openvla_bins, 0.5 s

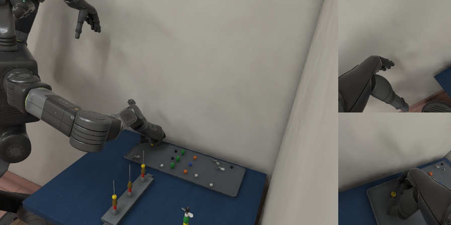R -76 132 1209, -14 71 69, 96 -7 26, 16, tips 17 25 107, 17 69 108, 7 44 74, -9 40 66, -21 39 59. L -314 -311 1060, -11 84 53, -44 44 -78, 96, tips 15 12 123, 21 -106 124, 4 -106 125, -13 -107 122, -28 -104 102. Base. Camera 693, 6 -89 -45

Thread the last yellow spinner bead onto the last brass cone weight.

129 138 133 130 129 128 34 128 129 128 128 127 128 128 128 128 128 128 128 128 128 128 128 128 128 128 128 128 255 128 128 128 128 128 128 128 128 128 128 128 128 128 128 128 128 128 128
